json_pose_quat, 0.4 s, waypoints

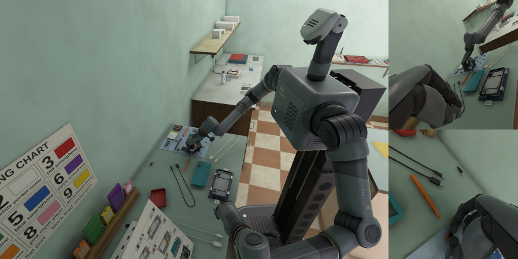R 507 -222 831, 0 0 -100, 100 5 0, 0, tips 17 35 107, 25 56 109, 6 44 72, -13 40 64. L 408 284 981, 8 -43 -90, -34 84 -43, 0, tips 16 -41 123, 24 -52 125, 6 -50 124, -13 -52 121. Base. Camera 530 687 1687, -3 -80 -60, -100 6 -3
{"right": {"position": [0.507, -0.222, 0.831], "rotation": [0.000, 0.691, 0.723, -0.002], "gripper": 0.000, "thumb": [0.017, 0.035, 0.107], "index": [0.025, 0.056, 0.109], "middle": [0.006, 0.044, 0.072], "ring": [-0.013, 0.040, 0.064]}, "left": {"position": [0.408, 0.284, 0.981], "rotation": [0.001, 0.176, -0.959, 0.223], "gripper": 0.000, "thumb": [0.016, -0.041, 0.123], "index": [0.024, -0.052, 0.125], "middle": [0.006, -0.050, 0.124], "ring": [-0.013, -0.052, 0.121]}, "base": [0.000, 0.000, 0.000]}

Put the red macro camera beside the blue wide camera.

{"right": {"position": [0.498, -0.207, 0.861], "rotation": [0.000, 0.700, 0.714, -0.001], "thumb": [0.018, 0.041, 0.104], "index": [0.025, 0.050, 0.106], "middle": [0.006, 0.044, 0.068], "ring": [-0.013, 0.040, 0.059]}, "left": {"thumb": [0.016, -0.043, 0.122], "index": [0.024, -0.050, 0.125]}}
